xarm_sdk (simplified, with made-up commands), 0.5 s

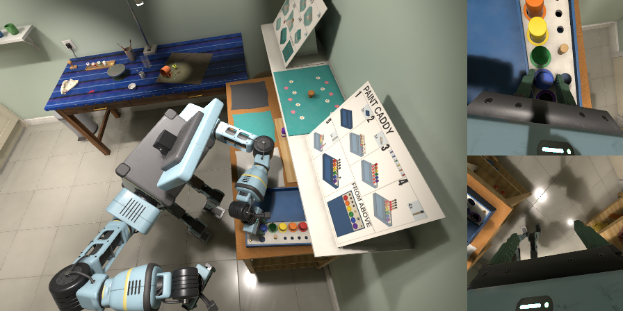R 469 -334 233, 0 0 -100, 0 -100 0, 110. L 545 -17 57, 42 11 -90, 19 -98 -4, 40. Base. Camera 672 -261 1127, -35 41 -84, 87 48 -12
right.set_servo_cartesian([469.1, -333.9, 233.4, 180.0, 0.0, 0.0])
right.set_gripper_position(850)
left.set_servo_cartesian([545.0, -17.0, 57.1, -177.8, -25.9, 9.9])
left.set_gripper_position(313)
base.move(0.0, 0.0, 0.0)

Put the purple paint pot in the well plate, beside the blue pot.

left.set_servo_cartesian([532.5, -10.0, 88.8, -177.8, -25.6, 10.2])
